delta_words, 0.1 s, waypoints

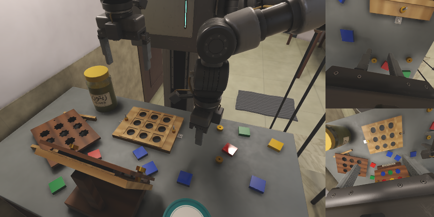R -107 235 480, 0 100 0, 94 0 -35, 110. L 101 431 378, 0 100 0, 46 0 89, 42. Base. Camera 517, -3 65 76, 100 4 0

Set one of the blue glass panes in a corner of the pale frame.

R left 1 away 1 tipaway 0 L left 1 tipleft 1 B493499594
